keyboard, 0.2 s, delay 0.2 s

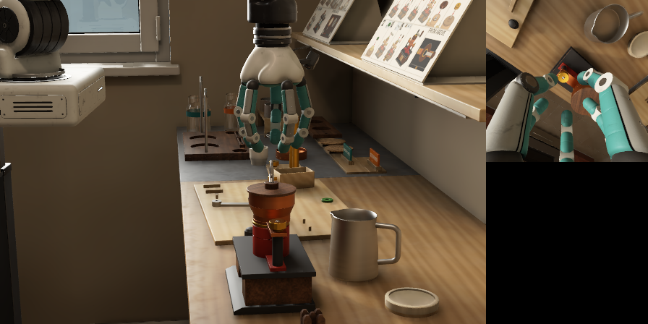R 47 250 1266, 1 100 0, -15 0 -99, 52, tips 0 -35 151, 35 -12 152, 20 27 151, -20 27 151, -36 -12 152. Base. Camera 488, 0 22 97, 100 1 0

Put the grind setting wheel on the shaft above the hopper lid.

> z107 thumb 0 -4 -2 index 5 -2 -4 middle 1 2 -1 ring -1 2 -1 little -5 -2 -4
